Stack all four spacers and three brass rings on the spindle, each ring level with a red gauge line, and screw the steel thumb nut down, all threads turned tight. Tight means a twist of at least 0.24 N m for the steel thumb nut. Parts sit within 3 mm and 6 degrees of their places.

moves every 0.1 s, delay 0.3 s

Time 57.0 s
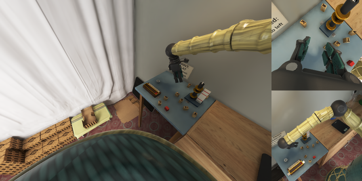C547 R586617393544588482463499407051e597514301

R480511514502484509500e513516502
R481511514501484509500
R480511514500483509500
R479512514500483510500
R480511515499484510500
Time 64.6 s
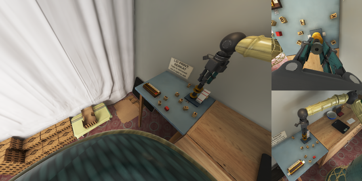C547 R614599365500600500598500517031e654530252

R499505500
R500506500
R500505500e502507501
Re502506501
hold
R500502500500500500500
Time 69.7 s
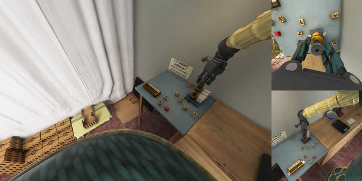C547 R614601365500600500598500520045e579475274

R500499500500445500500e543510484
R499500500500445500500
R500500500500446501500e540515486
R500500500500447501500
R500500500501446500500e538519487
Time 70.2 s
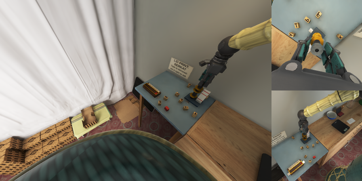C547 R614601365500600500540500592045e598478266

R500499500501445500500
R500500500500446500500e533521490
R500500500500445500500
R500500500500446500500e529523493
R499499500500445500500
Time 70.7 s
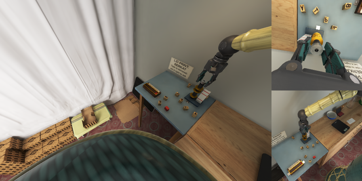C547 R614601365500600500441500581045e618487259

R500500500500446500500e525524495
R500500500500446500500
R500500500500446500500e521524496
R499500500500445500500
R499501500500445500500e518523498
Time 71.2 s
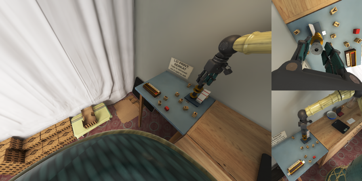C547 R614601365500600500401500490045e634499255

R499500500500446500500
R500500500500446500500e515521498
R500500500500447500500
R500500500500448500500e512520499
R499500501500448500500
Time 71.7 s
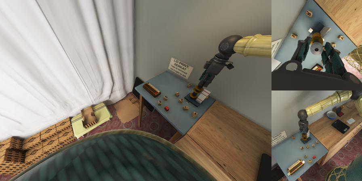C547 R614601365500600500459500409045e644512253

R500500500500448500500e510519500
R500500500500448500500
R499500500500448500500e508517500
R499500500500448500500
R500500500500448500500e507516500
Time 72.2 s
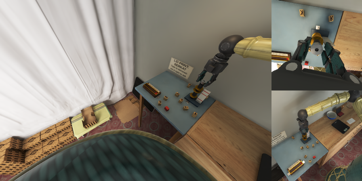C547 R615601365500600500555500416045e651522253

R500499500500448500500
R500500500500452500500e506515500
R499500500500470500500
R499500500500490500500
hold
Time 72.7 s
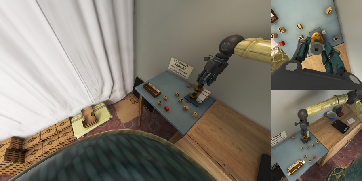C547 R614601365500600500600500491045e654530253

R499500500500500500479
hold
hold
hold
R500500500500504500500
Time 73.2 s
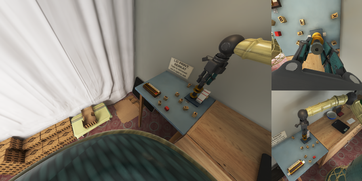C547 R614601365500600500598500518032e655533253

R500500500500523500491
R500500500500542500500e495488500
R500500500500550500500
R500500500500552500500e494486500
R500500500500552500500
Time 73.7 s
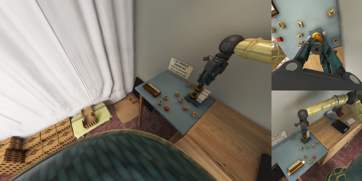C547 R614601365500600500600500494031e655531253

R500500500500552500500e493485500
R500500500500552500500
R500500500500552500500e491484501
R500500500500552500500
R500500500500552500500e490483501
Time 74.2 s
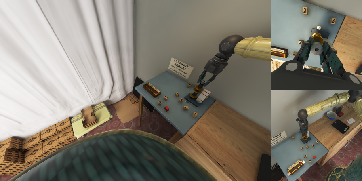C547 R614601365500600500550500413031e651523253

R500500500500552500500
R500500500500552500500e488482502
R500500500500552500500
R500500500500554500500e484479503
R500500500500554500500
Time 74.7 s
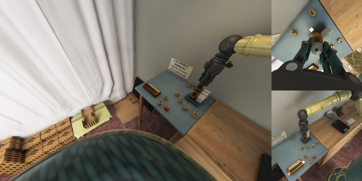C547 R614601365500600500454500411031e645513253

R500500500500555500500e481478504
R500500500499554500500
R500500500500554500500e478478506
R500500500500555500500
R500500500500555500500e474479507
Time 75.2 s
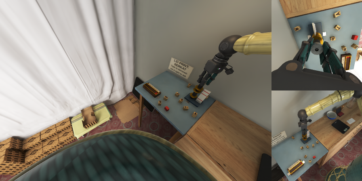C547 R615601365500600500401500484031e637502255

R500500500500554500500
R500500500500554500500
R500500500500555500500e468480510
R500500500500555500500
R500500500500555500500e464483512
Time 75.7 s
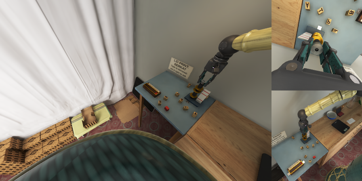C547 R615601365500600500444500583031e622490258

R500500500499555500500
R500500500499554500500e461486515
R500501500499554500500
R500501500499554500500e460491517
R500501500499554500500e460494517
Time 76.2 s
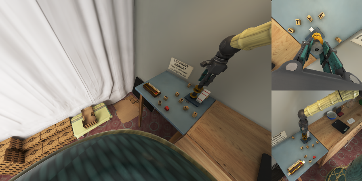C547 R615601365500600501545500589031e603479264

R500501500499544500500
R500500501499522500500
R500500501499506500500
hold
hold
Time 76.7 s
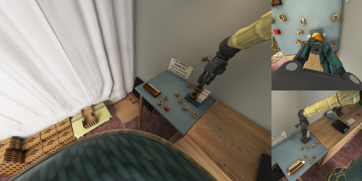C547 R615601365500600501598500519031e582475272

R500500501499499500514
hold
R500500500
hold
R500500500500489500500e511501495
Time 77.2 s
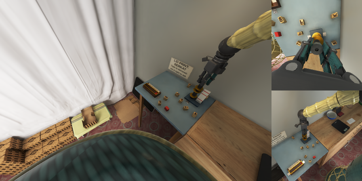C547 R615601365500600500599500517037e580475273

R500500500500467500500
R500500500500451500500e539505485
R500500500500446500500
R500500500500445501500
R499500500500446501500e542514484
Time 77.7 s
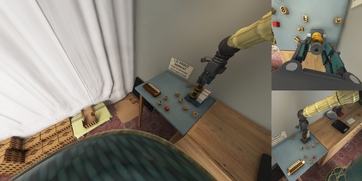C547 R615601365500600500588500548045e586475271

R500500500501445500500
R500500500501446500500e538517487
R499499500500446500500
R500500500500446500500e534521490
R500500500500446500500
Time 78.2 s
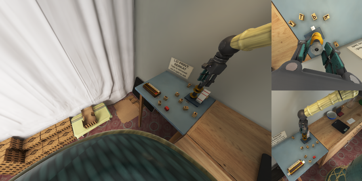C547 R615601365500600500501500600045e608481263

R500500500500446501500e531523492
R499500500500446500500e530524493
R499501500500446500500
R500500500500445500500e524524495
R500500500500445500500
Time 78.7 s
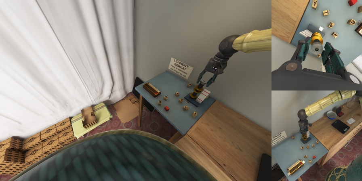C547 R615601365500600500420500560045e626493257

R500500500500445500500e521523496
R499500500500445500500
R499500500500447500500e517522497
R499500500500447500500
R500501500500447500500e514521498
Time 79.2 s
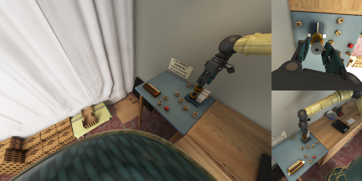C547 R615601365500600500413500451045e639506254

R500500500500448500500
R500500500500449500500e511519499
R499500500500448500500
R499501500500448500500e510518499
R499500500500447500500
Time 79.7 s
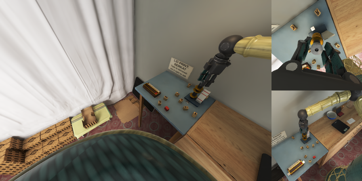C547 R614601365500600500494500400045e647516253

R500500500500448500500e508517500
R500500500500449500500
R500500500500448500500e507517500
R500500500500448500500
R499500500500449500500e506515500
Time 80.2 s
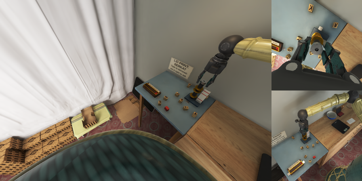C547 R614601365500600500581500441045e652526253

R499500500500465500500
hold
R500500500500498500500
R500499500500500500479
hold
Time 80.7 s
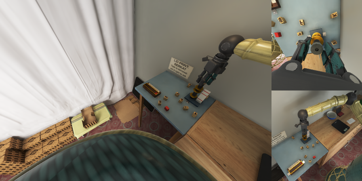C547 R614601365500600500598500517045e655533253

hold
hold
R500500501500502500500
R500500500500518500491
R500500500500539500500e496489500
